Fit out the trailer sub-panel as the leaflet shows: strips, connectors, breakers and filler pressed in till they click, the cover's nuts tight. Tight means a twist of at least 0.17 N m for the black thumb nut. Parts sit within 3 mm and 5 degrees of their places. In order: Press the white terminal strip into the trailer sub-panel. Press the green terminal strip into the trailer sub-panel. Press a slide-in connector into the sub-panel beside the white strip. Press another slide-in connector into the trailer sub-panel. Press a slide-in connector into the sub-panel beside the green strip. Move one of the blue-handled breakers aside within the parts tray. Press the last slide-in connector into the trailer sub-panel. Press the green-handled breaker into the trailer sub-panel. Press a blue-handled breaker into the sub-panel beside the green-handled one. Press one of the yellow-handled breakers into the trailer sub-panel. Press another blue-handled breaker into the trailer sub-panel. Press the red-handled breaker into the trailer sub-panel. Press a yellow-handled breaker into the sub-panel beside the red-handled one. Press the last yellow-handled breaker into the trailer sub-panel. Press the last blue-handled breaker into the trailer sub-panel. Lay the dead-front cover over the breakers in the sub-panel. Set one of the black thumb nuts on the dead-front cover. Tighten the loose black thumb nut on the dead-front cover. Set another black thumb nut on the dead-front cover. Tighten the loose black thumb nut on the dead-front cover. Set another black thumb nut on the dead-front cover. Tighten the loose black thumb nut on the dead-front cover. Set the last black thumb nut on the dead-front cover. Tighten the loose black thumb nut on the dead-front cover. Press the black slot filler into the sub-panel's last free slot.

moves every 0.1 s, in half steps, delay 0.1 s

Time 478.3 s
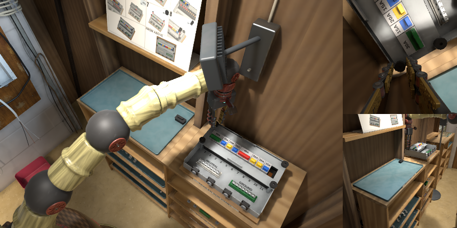C553 R545704397502600501417502444030e458630335

R496494498498394499500
R497494496498394499500
R496496498498402499500
R496496498498440499500
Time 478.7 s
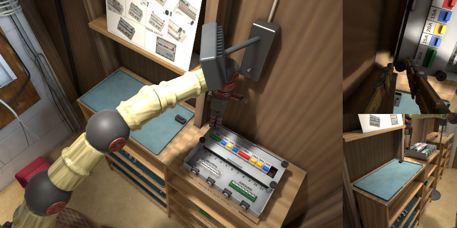C553 R545704396501600501473501404030e458630334

R496496500501478498500
hold
hold
R498498499500506500484
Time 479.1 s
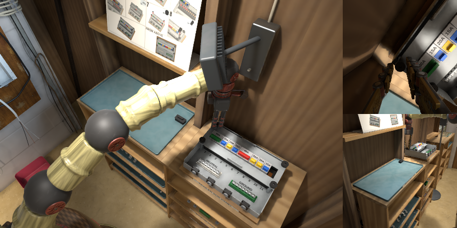C553 R544704396502600501500501400030e457629334

R498498499500512500500
R498496499500524500500
R496494498500542500500
R496496498502570501500
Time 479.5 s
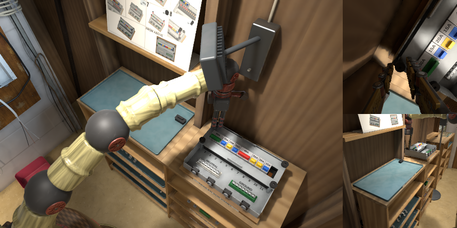C553 R545704396502600501490501401030e457629334

R496496498502592501500
R496496498502602501500
R496496498502604501500
R496496498502606501500
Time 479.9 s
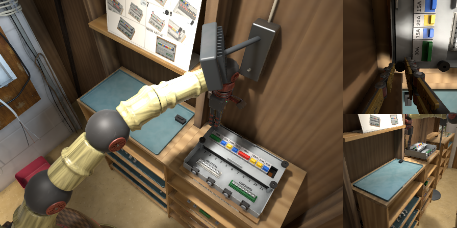C553 R545704396502600501433502425023e457629334

R496496498502606501500
R496496498502604501500
R496496500504604502500
R497496501504604500500
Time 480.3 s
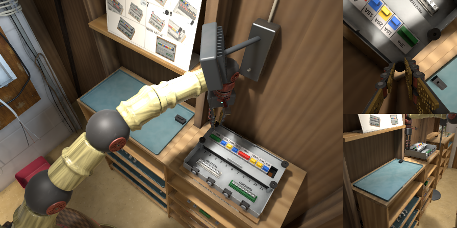C553 R545704396502600500400502505022e457630334

R497496501502606501500
R497496501502606501500
R497496501504606500500
R497496501504606500500
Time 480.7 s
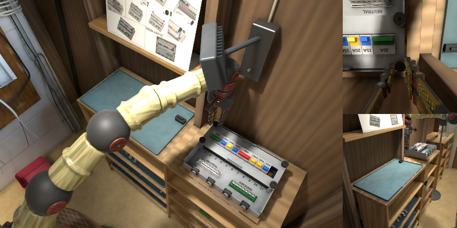C553 R545704396501600500426501567023e458630335

R497496501504600500500
R500496500501562498500
R500496500501524498500
hold
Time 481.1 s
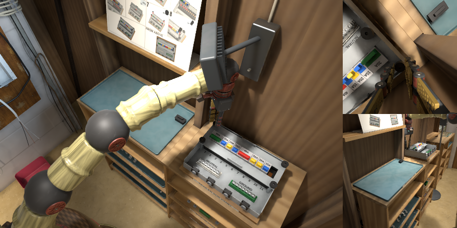C553 R544704396501600501482500598023e458630335

hold
R500496500502502501510
hold
R500496500501502498500
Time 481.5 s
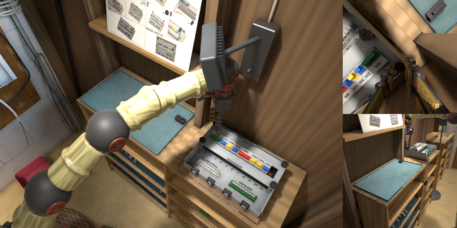C553 R544704396500600501483499599023e458630335

hold
hold
hold
R493496496
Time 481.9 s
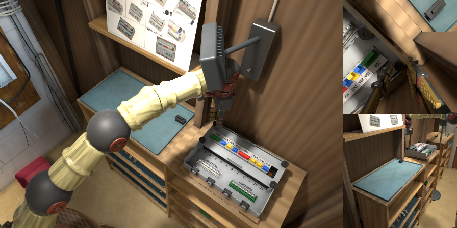C553 R545704397501600501484499599033e458630335

R480496495
R468494493
R458492490504498497500
R455492486508498497500
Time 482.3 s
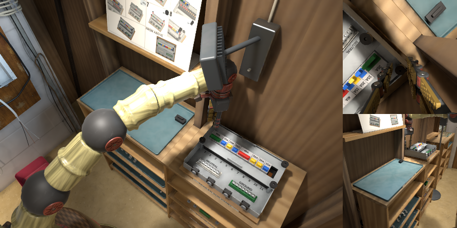C553 R542704396501600501484499599033e455627333

R450492479513498497500
R444492474518496496500
R430492469523496494500
R418492467525496495500
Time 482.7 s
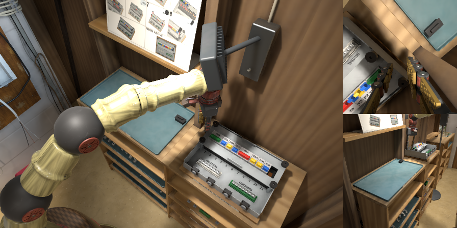C553 R531704392504599510482491598033e443615324

R404496476520498497500
R399502487508502502500
R402512500491504509500
R409518503478506513500
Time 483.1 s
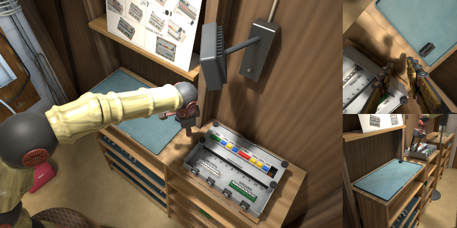C553 R509704387507597523481478596033e424602312

R407520498475504510500
R404514490482502504500
R406506486487500503500
R416504489490498502500
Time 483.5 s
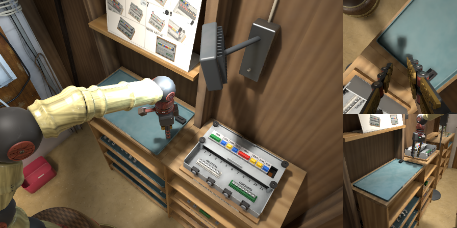C553 R492708387502600509484491598033e418601313

R433504495492498503500
R445502497492500503500
R462500496494500504500
R473500495496500503500
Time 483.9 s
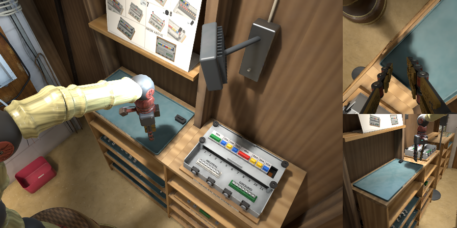C553 R475709386502600502484498599033e410599310

R486498497
hold
hold
hold
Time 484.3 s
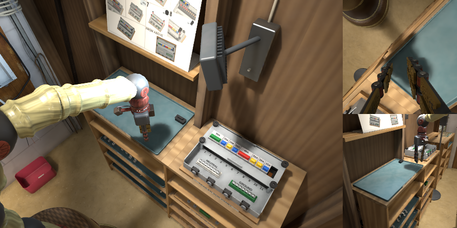C553 R472709385501600501484499599033e410598310

hold
hold
R502496496
hold
Re504512506
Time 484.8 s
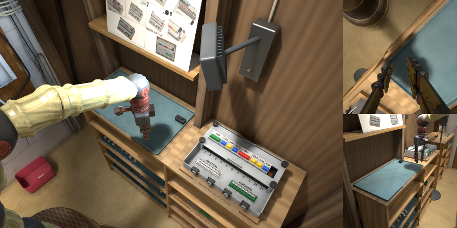C553 R473709385501600501484499599033e410598310

hold
hold
hold
B505496500
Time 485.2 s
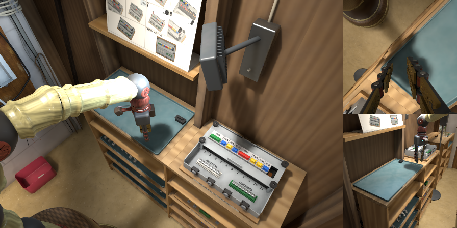C553 R473709385501600501484499599033e410599310

B515490500
B525483500
B531478499
B535475499
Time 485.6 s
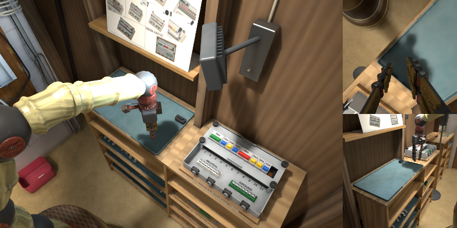C553 R481710389501600501484499599033e417599313

B535475499
B531478500
B524483500
B514490500
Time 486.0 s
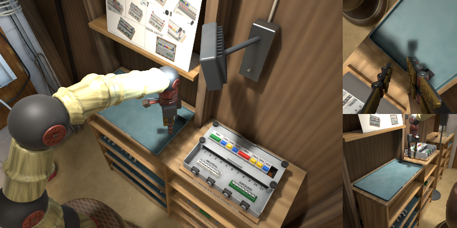C553 R499710395500600501484499599033e435599320

hold
hold
hold
hold
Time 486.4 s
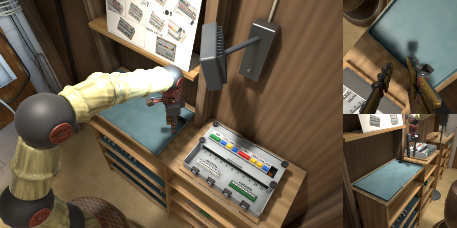C553 R499709395501600501484499599033e436599320

hold
hold
hold
R502496501501506498486
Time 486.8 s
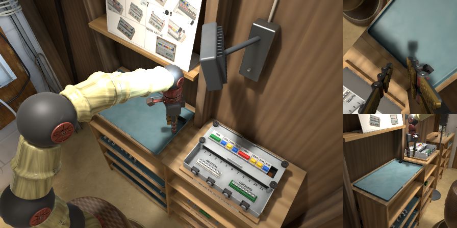C553 R500709396501600501484499599033e437599321

R504496504503510499500
R506494510504516497500
R508492511506522496500
R509492513506526496500
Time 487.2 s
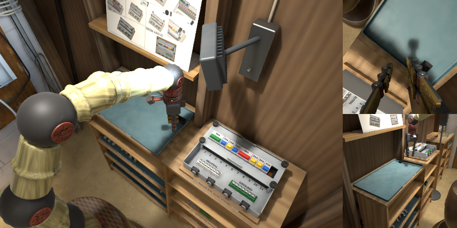C553 R501709398502600503494497600030e437599321

R510490516508530497500
R512490520509534496500
R512490520511534496500
R512490520510534498500
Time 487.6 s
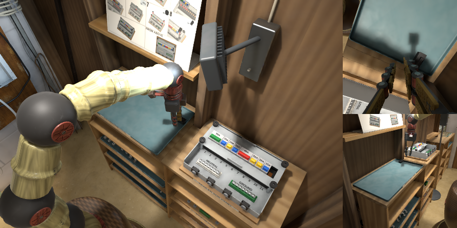C553 R504708402507599508520491598019e437599321

R512490520510534498500
R512490520510532498500
R512490517510530498500
R510492516510528498500
